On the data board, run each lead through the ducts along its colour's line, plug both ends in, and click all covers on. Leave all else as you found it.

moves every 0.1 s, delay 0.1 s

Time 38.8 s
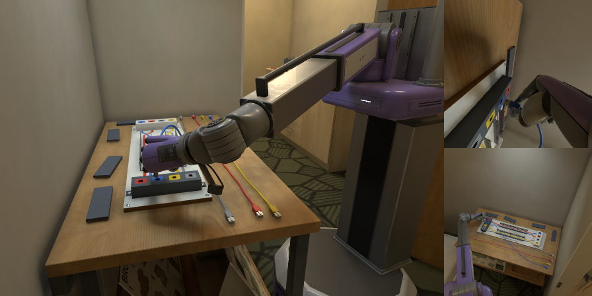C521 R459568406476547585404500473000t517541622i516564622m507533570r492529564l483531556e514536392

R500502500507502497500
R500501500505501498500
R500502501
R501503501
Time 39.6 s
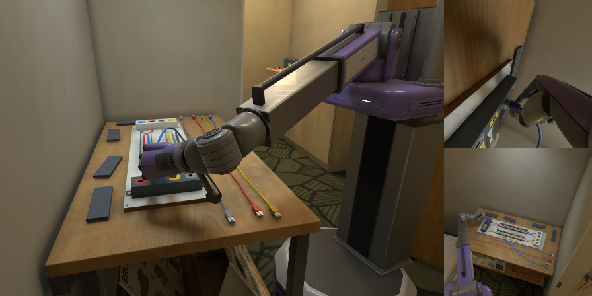C521 R459570406480540590403506475000t516542622i516564622m507533570r492529564l483531556e512540388

hold
hold
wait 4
R501499501
hold
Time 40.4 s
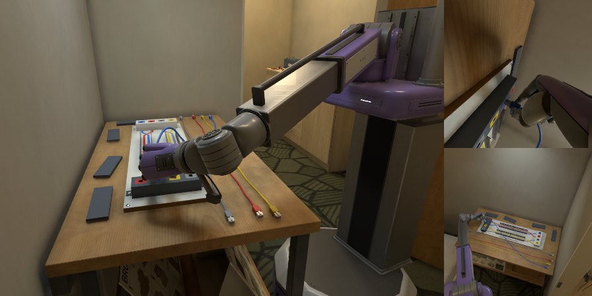C521 R459571406480540590403506475000t516542622i515564622m507533570r492529564l483531556e512540388

R499498501
hold
hold
R500498502
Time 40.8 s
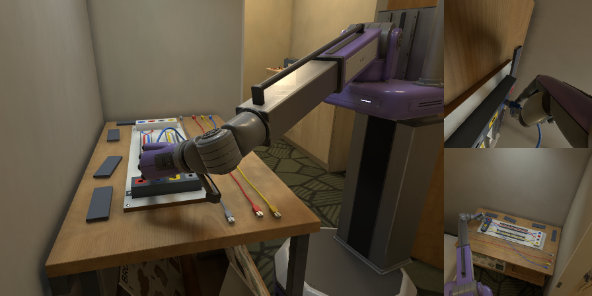C521 R459570406480540590403506475000t516542622i516564622m507533570r492529564l483531556e512540388

hold
R501499502
R501500502
hold
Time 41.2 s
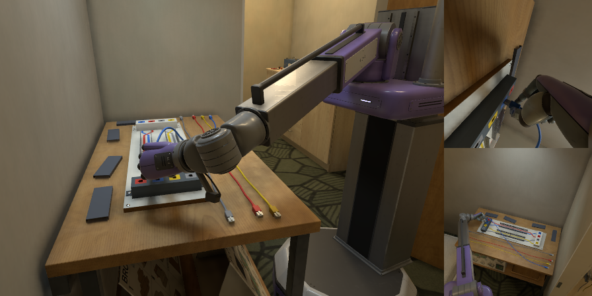C521 R459570406480540589403506475000t517542622i516564622m507533570r492529564l483531556e512539388

R500501501
hold
R501501502
R501500502
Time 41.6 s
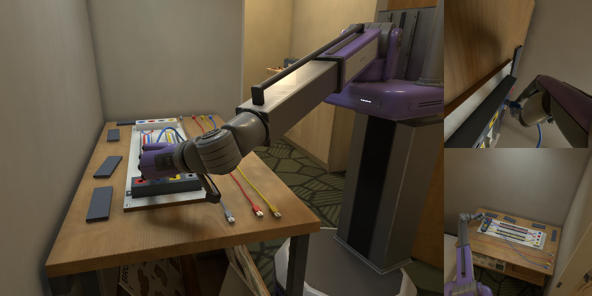C521 R459570406480540590403506475000t516542622i515564622m507533570r492529564l483531556e512540388

R501499501
R502498502
R502499502
R502498501
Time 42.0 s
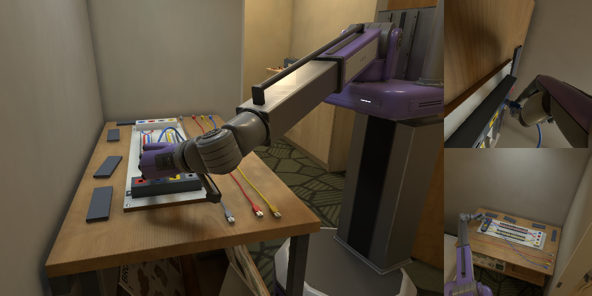C521 R459570406480540589403506475000t517542622i515564622m507533570r492529564l483531556e512540388

R501498499
R501499500
R501500501
R501501502
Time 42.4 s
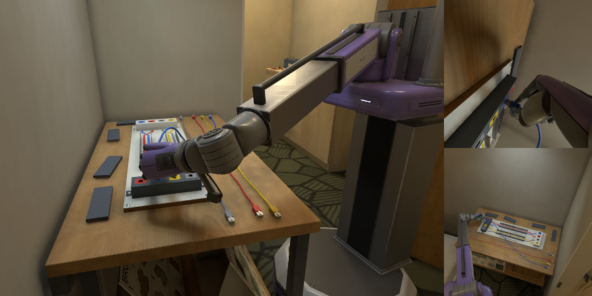C521 R460570406480540589403506475000t517542622i516564622m507533570r492529564l483531556e512539388

hold
R500501501
hold
R500501501
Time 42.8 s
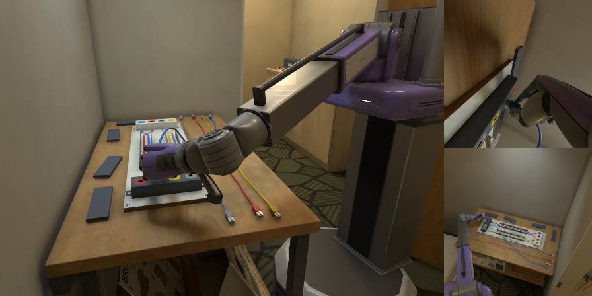C521 R460571406480540590403506475000t517542622i516564622m507533570r492529564l483531556e512540388

hold
R500501501
R500502501
R500502501500500499500
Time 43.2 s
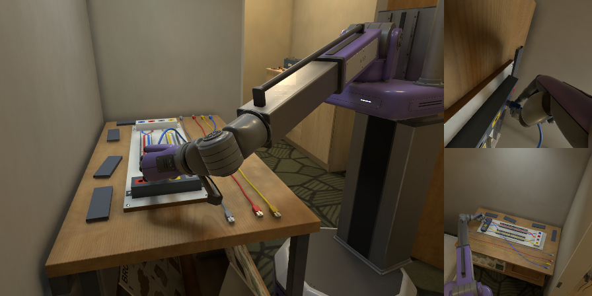C521 R460571406480540590403506475000t516542622i515564622m507533570r492529564l483531556e512540388

hold
R500501502
hold
hold
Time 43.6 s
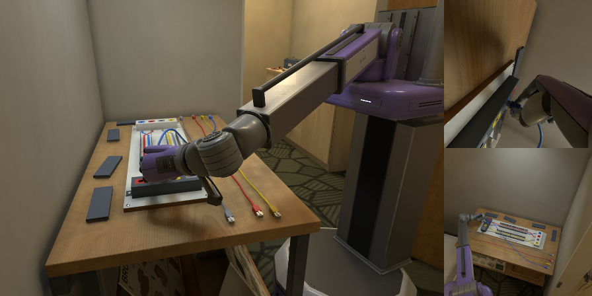C521 R460572406480540590403506475000t516542622i515564622m507533570r492529564l483531556e512541388

hold
Rt504518492
R500499501
R501498502
R500499502
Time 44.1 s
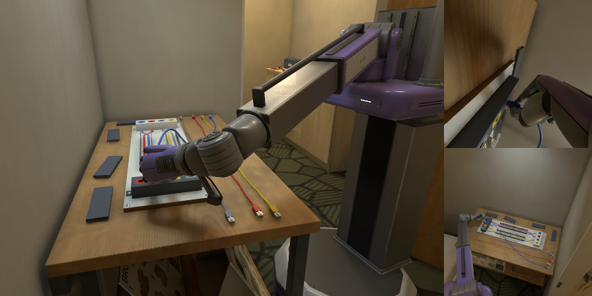C521 R460572406480540590403507475000t517542622i516564622m507533570r492529564l483531556e512541388

R501498501
R500498500501500500500
R500499500
R500500500500500500500
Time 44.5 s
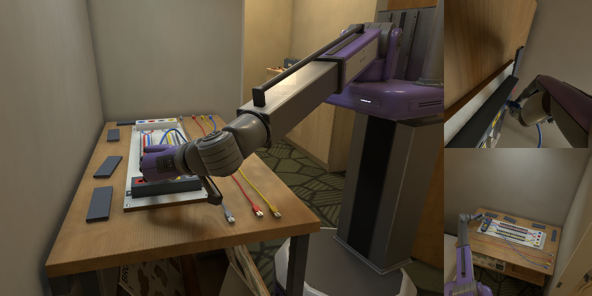C521 R460571406480539590403507475000t518541622i516564622m507533570r492529564l483531556e512540388

R501501501
hold
hold
R500500501
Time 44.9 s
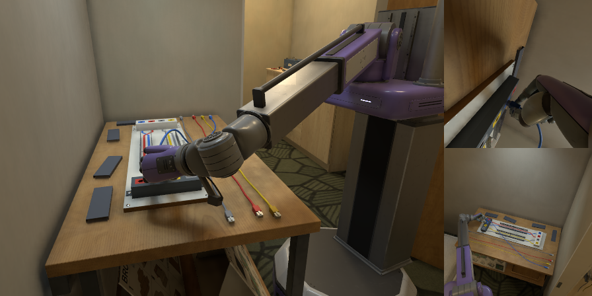C521 R460572406480539590403507475000t517541622i516564622m507533570r492529564l483531556e512541388

R499499501
R498499501
R498499502
R499498503
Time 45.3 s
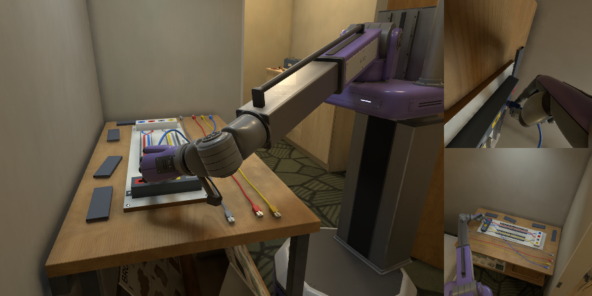C521 R460572406480539590403507475000t517541622i516564622m507533570r492529564l483531556e512541388

R500498503
R500499502
R500500501
R500501501
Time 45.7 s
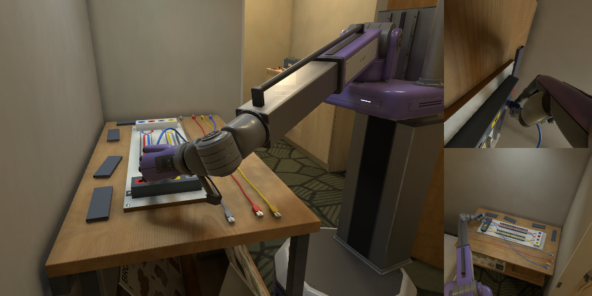C521 R459571406480539590403507475000t517541622i516564622m507533570r492529564l483531556e512540388

hold
hold
hold
R501500502
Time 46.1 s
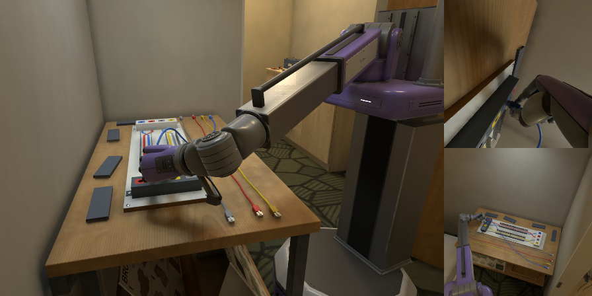C521 R460572406480539590403507475000t516541622i516564622m507533570r492529564l483531556e512541388

R502499503
R501499502
R501498501
R502498501t502519491
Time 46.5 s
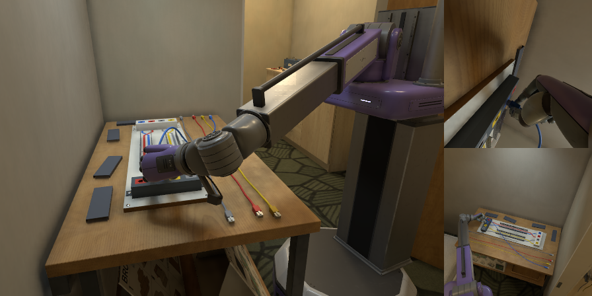C521 R460572406480539590403507475000t517541622i516564622m507533570r492529564l483531556e512541388

hold
R501500501
R500501501
hold
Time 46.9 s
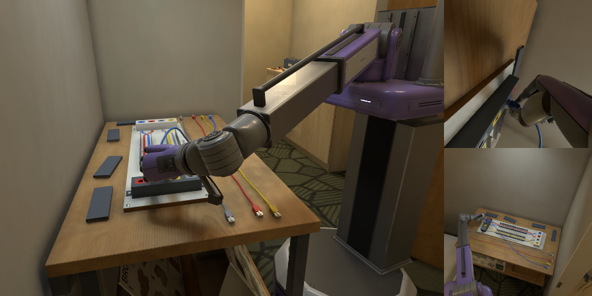C521 R460572406480539590403507475000t518541622i516564622m507533570r492529564l483531556e512540388

R501501502
R500501502
R500500501
R501499500
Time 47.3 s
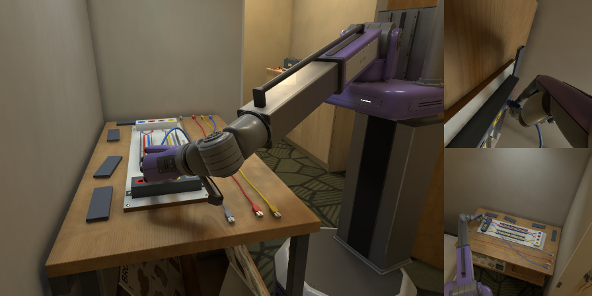C521 R460572406480539590403507475000t517542622i515564622m507533570r492529564l483531556e513541388

R501499500
R500498500
R500498499
R501499500
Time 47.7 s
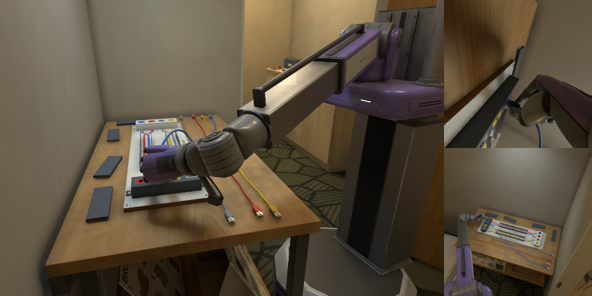C521 R460572406480539590403507475000t518542622i516564622m507533570r492529564l483531556e512541388

hold
R501500501
R501501501t500519491
R501501501
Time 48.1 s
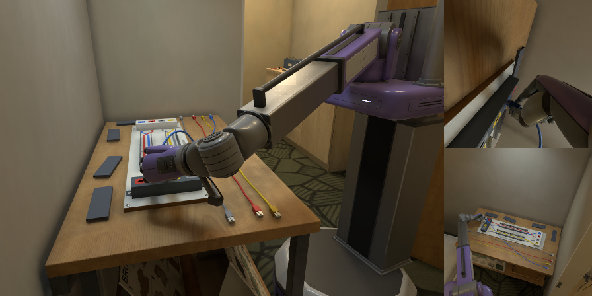C521 R460572406480539590403507475000t517542622i516564622m507533570r492529564l483531556e513541388

R500501501
R500502501
hold
R500502501
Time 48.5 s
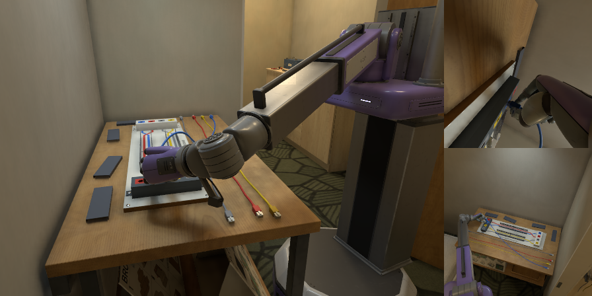C521 R460572406480539590403507475000t516542622i515564622m507533570r492529564l483531556e513541388

hold
hold
R500501502500500500500
R500499501
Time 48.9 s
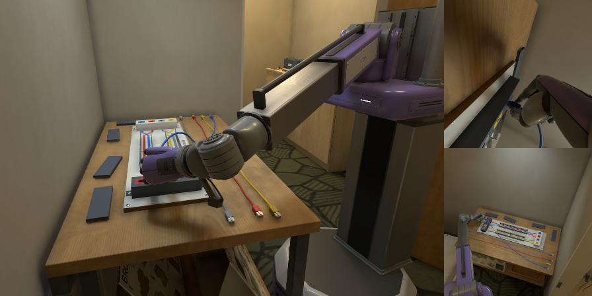C521 R460572406480539590403506475000t516542622i515564622m507533570r492529564l483531556e512542387

hold
hold
hold
hold
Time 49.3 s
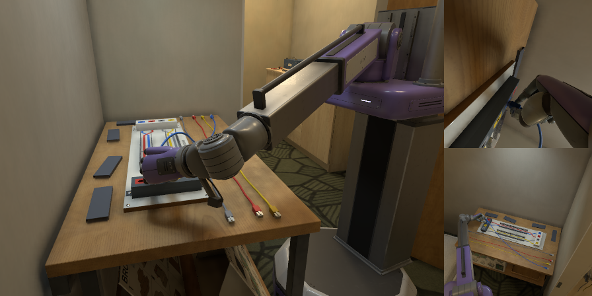C521 R460572406480539590403506475000t516542622i515564622m507533570r492529564l483531556e512541387

hold
R500501502t503524488i504475492
R501502503499500500500t504525487i505474491
R501505503i505473491
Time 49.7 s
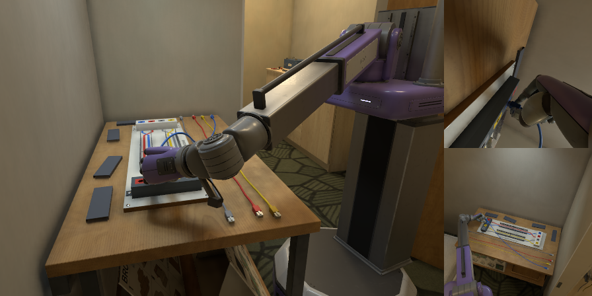C521 R460572406480539590403506475000t516542622i515564622m507533570r492529564l483531556e512542387

R501507502
R500508502
R501509502
hold
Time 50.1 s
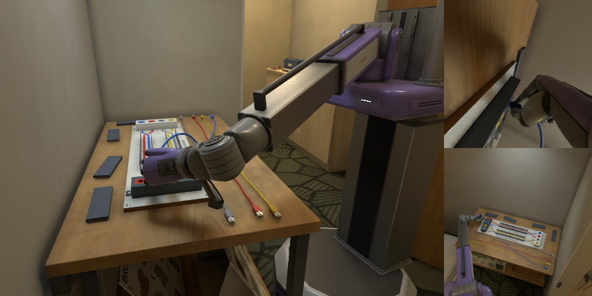C521 R460573406479539590403505475000t515542622i515564623m506533570r492529564l483531556e513542388

Rt505525487
hold
R500506503
hold
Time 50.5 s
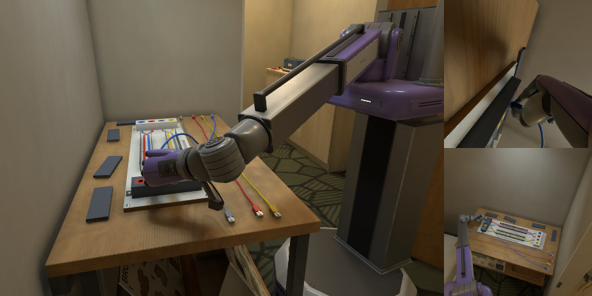C521 R460574406479539590403505475000t513543621i515565623m506533570r492529564l483531556e513543388

R500505503
R500502502
R499500502
R499498502
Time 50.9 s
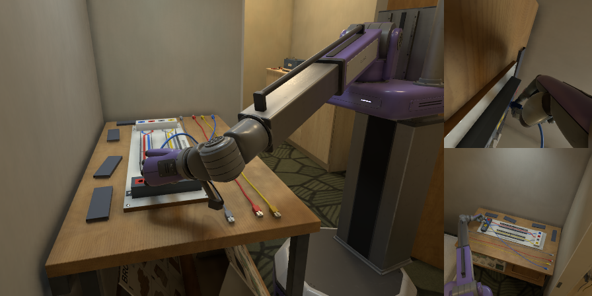C521 R460573406479539590403505475000t514543622i515565623m506533570r492529564l483531556e513543388

R499498502
Rt504526486
hold
hold
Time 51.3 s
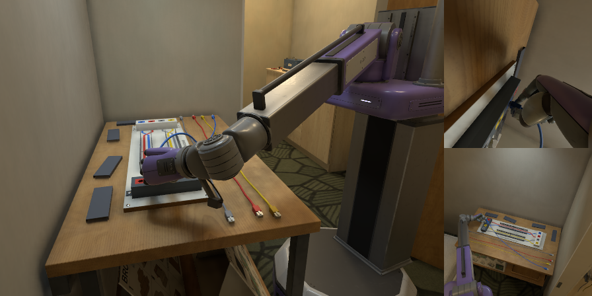C521 R460573406480539590403506475000t515542622i515564622m506533570r492529564l483531556e512542388

R500499502498500499500
R500498502495500499500t503524487i505474491
R500498502491500498500t502523488i504475492
R500497503488500497500
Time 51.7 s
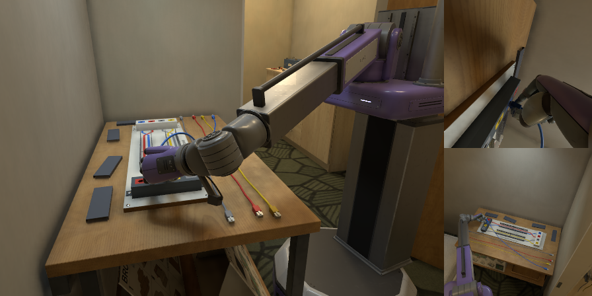C521 R460573406480544588403506475000t515542622i515564622m506533570r492529564l483531556e512541389

R501496504486500496500
R501496504484500496500t502522489i504477493
R500496503483500496500
R501496503484500496500
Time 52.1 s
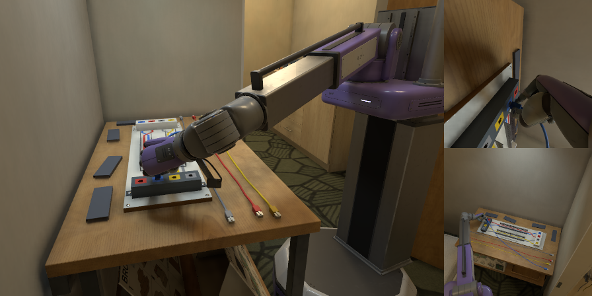C521 R460573407483562577404506474000t514542622i515564623m506533570r492529564l483531556e511533395

R501496503486500497500
R501497503489500497500
R501497502493500498500
R501498502496500499500
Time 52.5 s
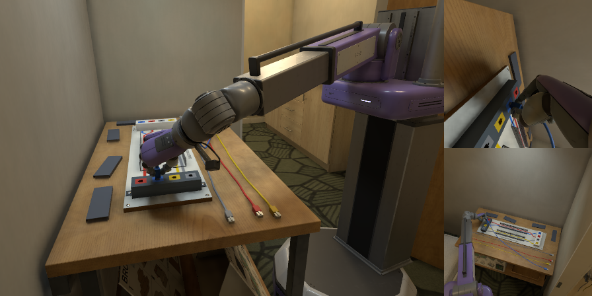C521 R460572407486575565404506473000t514543622i515565623m506533570r492529564l483531556e510527402

hold
R501498501499500500500
hold
hold
R501502500t502526485i505470489
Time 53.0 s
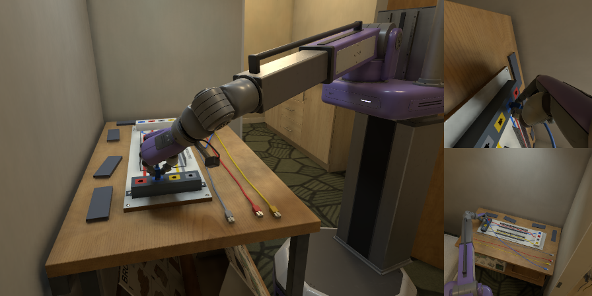C521 R460572407486577563404505473000t514543622i515565623m506533570r492529564l483531556e510526404

R501505500t503528484i506469488
R501508500
R501510500i506468488
R500511500
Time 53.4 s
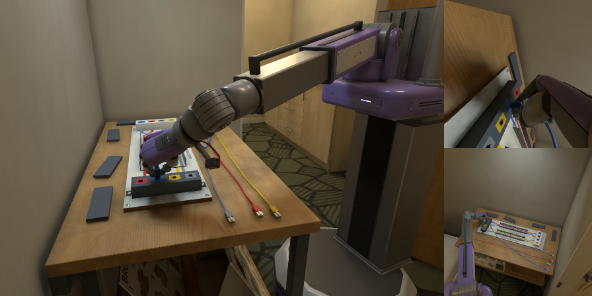C521 R460573407486577563404505473000t513543621i515565623m506533570r492529564l483531556e510527403

R500511500t508527485
hold
hold
R500507501
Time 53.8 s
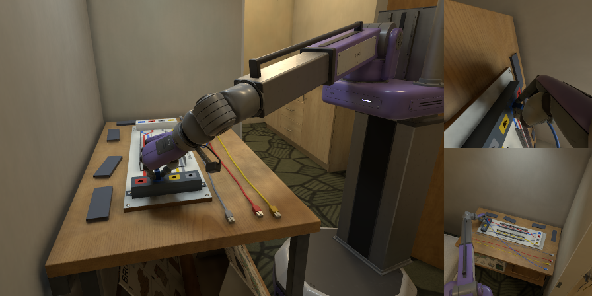C521 R460575406486577563404504473000t511544621i515565623m506533570r492529564l483531556e510528403

hold
hold
R499506501t508525486i506469489l500500501
R499503501t503513495i502485497r500500499
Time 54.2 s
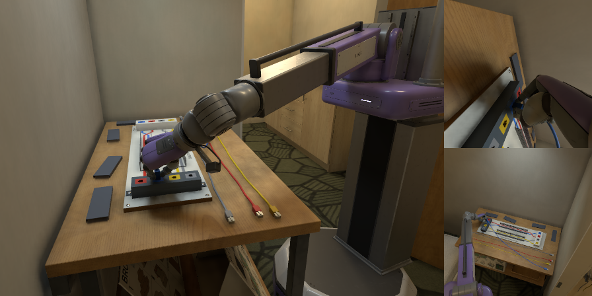C521 R460575406486577563404504473000t511544621i515565623m506533570r492529564l483531556e510528403

R499499501t500501500i500501500r500500501l501500500
R499498500t500499500r500500501l501500500
R500497501i500501500r500500499
R500497501t500500499i500501500r500500499
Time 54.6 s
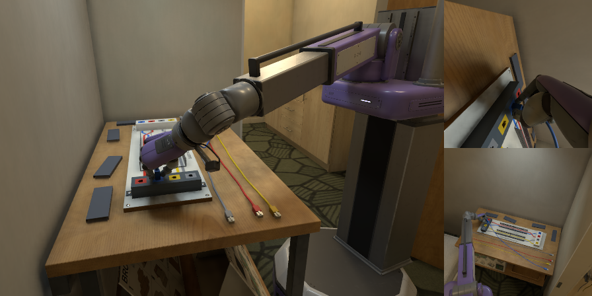C521 R460574406486577563404505473000t511541622i515567623m506533570r492529565l483531556e510528403

Rt500500499i500502500
Rt500499499i500503500
R500497501i500502500
R502493497i499500500
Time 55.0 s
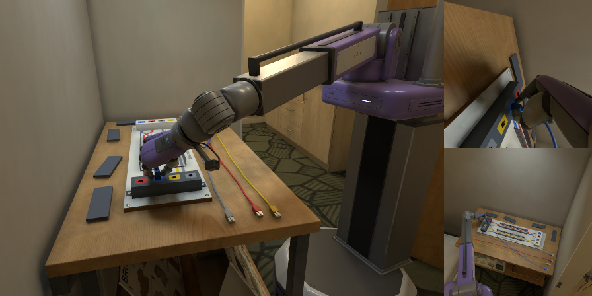C521 R460574406486577563404505473000t511540621i515569623m507532570r493529565l483531556e510527403

R504488492i500498500
R507481488i500497500
R512476487502500501500t501497501m500501506r499500503l499501504
R523470494505500502500t502492501m500501507r499501506l499500505
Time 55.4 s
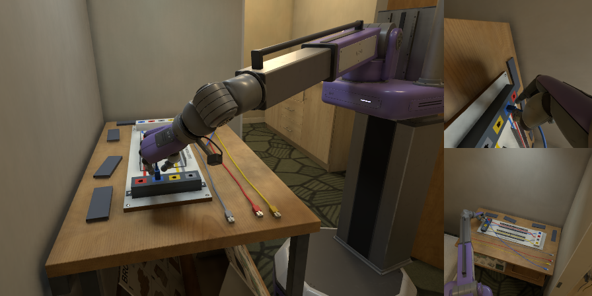C521 R462568402486577563404505473000t511539621i515567623m507532570r493528565l483531556e511523400

R533466502508501504500t503491501i500499500m500503512l499501510
R539464508509501505500i500498500r499503506l500500505
R541464512510501505500r500502505l500501508
R538466520510501504500i500499500m500502506r500502504
